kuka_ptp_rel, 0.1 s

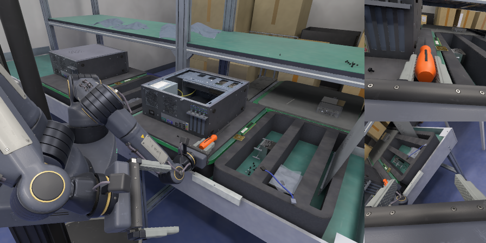R joints 5 -11 -52 127 60 51 87, 351 -386 307, 83 32 -47, 5 -87 -50, 110. L joints -67 97 -40 83 -62 68 -31, 533 36 137, 69 72 0, 72 -69 0, 32. Torso joints 487. Camera 334 -728 672, 11 87 -49, 99 -12 2

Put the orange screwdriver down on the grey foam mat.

L: PTP_REL {A1 0.21, A2 0.35, A3 0.04, A4 -0.29, A5 0.00, A6 0.02, A7 0.15}
L: GRIP(0.0)
